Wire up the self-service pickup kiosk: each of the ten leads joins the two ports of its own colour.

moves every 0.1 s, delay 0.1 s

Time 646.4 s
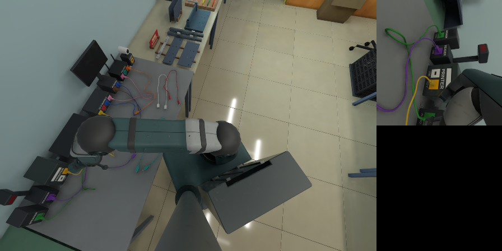C567 R349703280459581543423494437013t515527625i515566625m506543574e439587282 E476569

B443504441
B449503448
R499500501 B456503454
R500500500 B464502463
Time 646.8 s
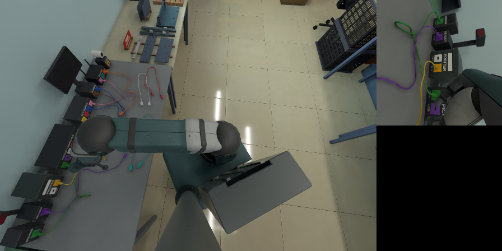C567 R349703280459581543423494437013t515527625i515566625m506543574e439587282 E476569

B473502472
R499500500 B482501483
R499500500 B490501491
R500500499
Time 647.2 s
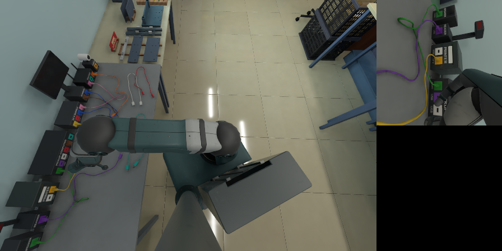C567 R349703280459581542423494437013t515527625i515566625m506543574e440587281 E476569

hold
hold
hold
hold
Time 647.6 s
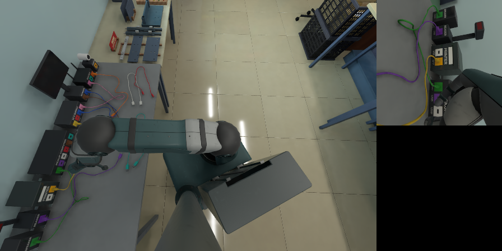C567 R349703280459581542423494437013t515527625i515566625m506543574e441587281 E476569

hold
hold
hold
hold
R507497503496504499500t500498500i500502500 B500500500
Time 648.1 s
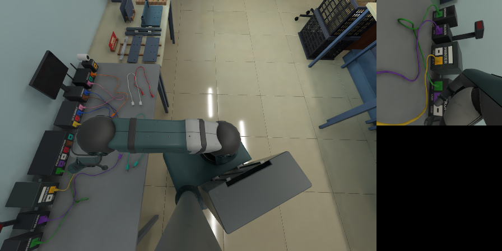C567 R349703280459581542423494437013t515527625i515566625m506543574e441587281 E476569

R514495506491508497500
R518493509489511496500
R520494510488512496500
R522494511487514496500
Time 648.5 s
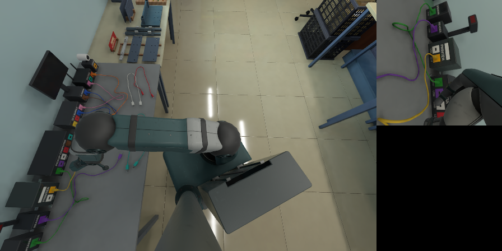C567 R354701281465586538417491445015t515526625i515568625m506543574e442583282 E476569

R525494512485516495500
R526495513484517495500
R526497513485517495500
R519498510489513496500
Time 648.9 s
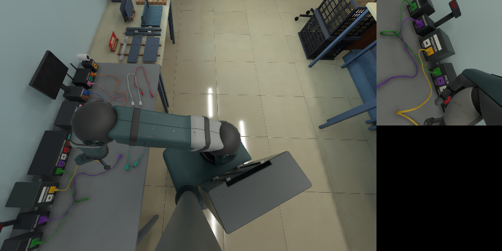C567 R363700285476593527408487464016t515525625i515568625m506543574e445576285 E476569

R512499507493508497500
R509500504496506498500
R509501505495506498500
R515501508492511498500
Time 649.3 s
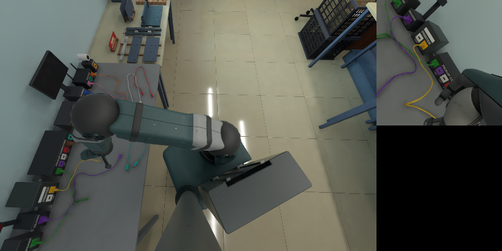C567 R370699288484597516403488481016t515525625i515568625m506543574e447572287 E476569

R523503512488515497500
R527506513486518496500
R526509512487518496500
R519509510490514497500
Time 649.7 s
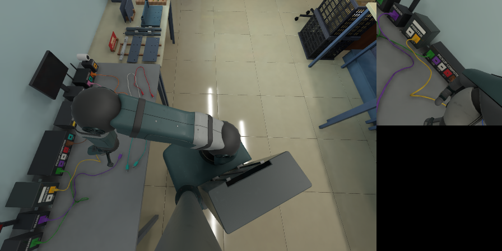C567 R377700291490599505401490500016t515525625i515568625m506543574e448570290 E476569

R512507507493510498500
R508505504496506499500
R508505504497505499500
R512510506495508499500
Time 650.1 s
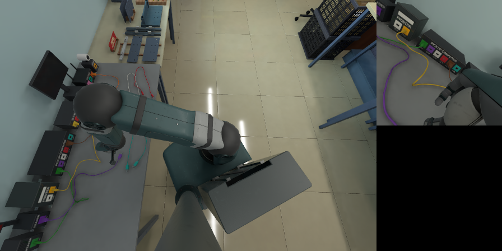C567 R385704294493600493402495520016t515525625i515568625m506543574e448570292 E476569

R516516508492512498500
R514519507493510498500
R508517504496506499500
R504514502
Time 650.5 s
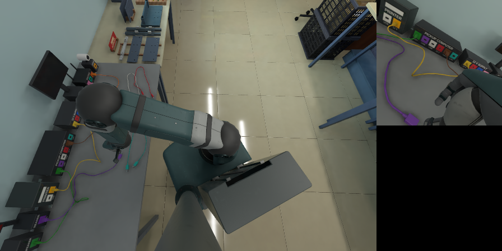C567 R390708296494599486405499532016t515525625i515568625m506543574e447574294 E476569

R501511501
R501507501
hold
hold
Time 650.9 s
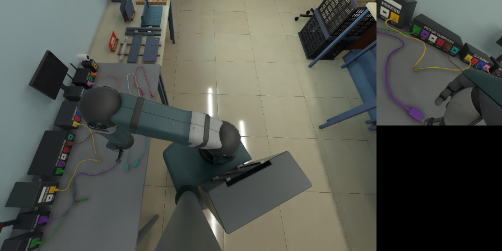C567 R391714296494599484406500535016t515525625i515568625m506543574e445578295 E476569

hold
R499502497
R498505493500499500500
R497507490500498500500
R497508490500498500500
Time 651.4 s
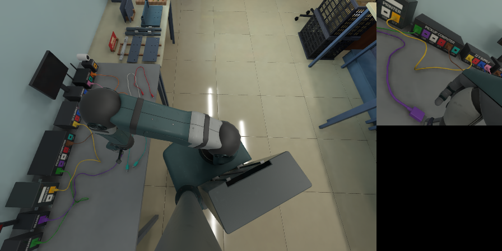C567 R391715295494598484406500534016t515525625i515568625m506543574e444579294 E476569

R497510490500498500500
R498512491500498500500
R498512494
R499510498
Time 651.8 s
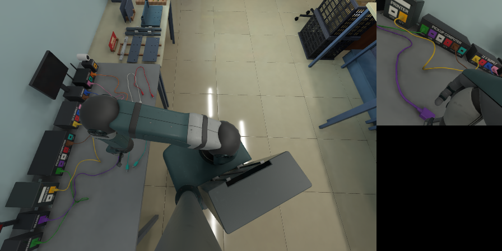C567 R390719291495598483405500531016t515525625i515568625m506543574e443582292 E476569

R500509500
R500507500
hold
hold
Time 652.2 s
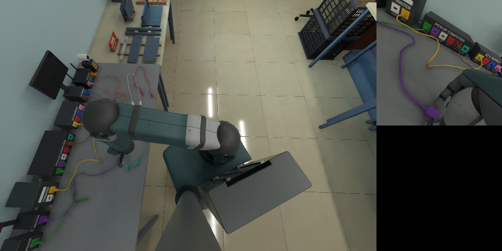C567 R389723291495598483405500531016t515525625i515568625m506543574e441586292 E476569

R501501500
Rt500506500i500495500
hold
Rt500506500i500494500
Rt499506500i500494500
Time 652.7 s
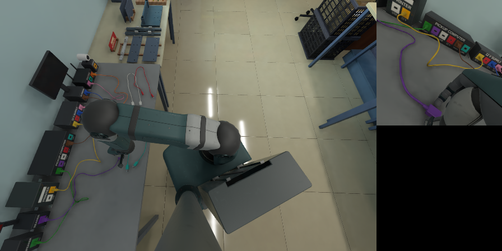C567 R390723291495598483405500531011t515528625i515565626m506543574e441586292 E476569

Rt500506500i501494500
Rt500507499i501494500
Rt500505498i501497499
Rt500509497i501492497m500500498
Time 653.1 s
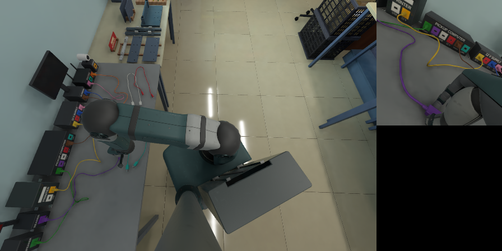C567 R390723290495598483405500531005t515531625i516560626m506543574e441586292 E476569

Rt501514495i502488495m500500497
Rt501515495i502487495m500500497
Rm500500497
Rt501514496m500500497
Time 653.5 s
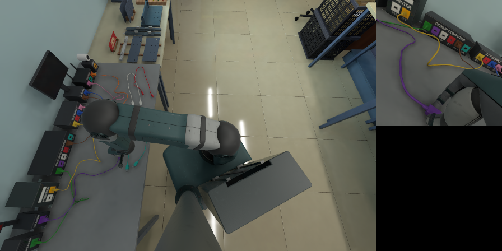C567 R390723291495598483405500531003t516533624i516559625m506544572e441586292 E476569

Rm500500497
hold
Rm500500497
R500497500t502519494i503482493m500500497
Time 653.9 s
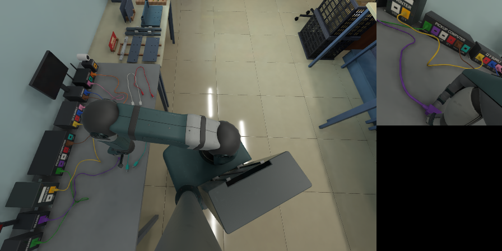C567 R390723291495598483405500531003t516533624i516559625m506544568e441586292 E476569

R500491500t502520493i503481492m500500497
R499484500t501517495i502483494m500500497
R499479499501499500500t501511497i501489497
R496477497502496501500t501509497i502491497m500501498
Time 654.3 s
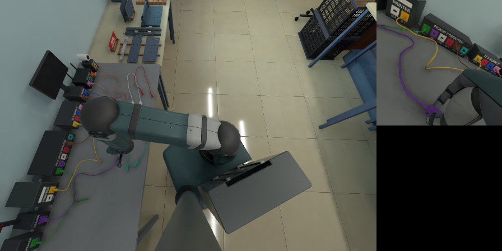C567 R389719291495598483405500531003t515533624i516559625m506544564e442583292 E476569

R492477495504493501500
R491482494504493501500
R495490497i501491497
R497495498502497500500
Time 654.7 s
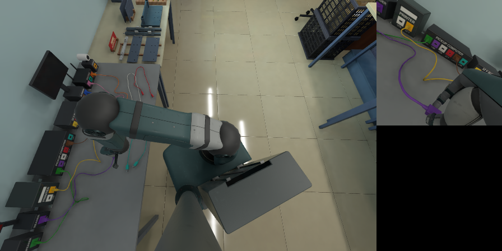C567 R387711289494599488403497523004t515533624i516559625m506545563e445576291 E476569

R495493496503495501500
R490488493505491502500
R486484490508488502500
R486485490508488502500
